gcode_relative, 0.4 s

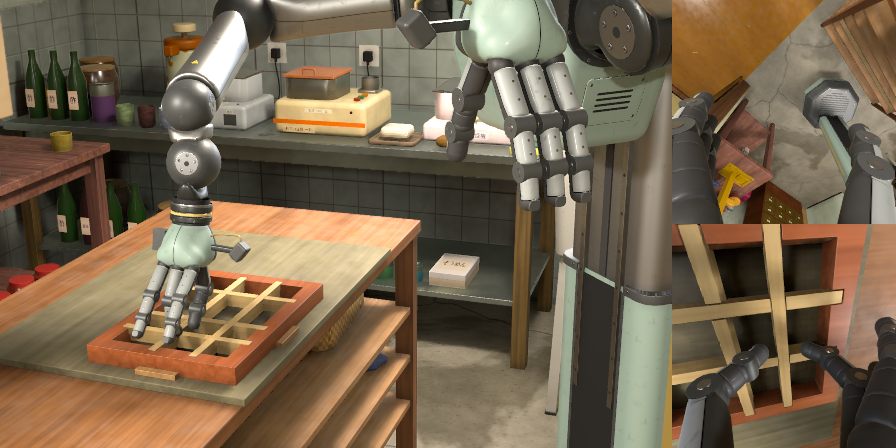R 583 -115 58, 15 12 -98, 67 71 19, 31, tips 0 -25 145, 23 89 139, 0 24 146, -23 92 138. L 453 511 424, 0 0 -100, 0 -100 0, 126, tips 0 76 145, 23 -74 147, 0 -74 147, -23 -74 147. Base. Camera 874 1174 628, -36 -88 -31, -92 39 -2

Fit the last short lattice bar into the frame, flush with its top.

T1 G91 G1 X-20.0 Y4.3 Z65.9 A-2.6 B2.6 C-0.1 S44.9
T1 M100 (thumb) 0.0 -1.5 0.1
T1 M100 (index) 0.0 8.4 -6.5
T1 M100 (middle) 0.0 1.3 0.5
T1 M100 (ring) 0.0 6.0 -5.2
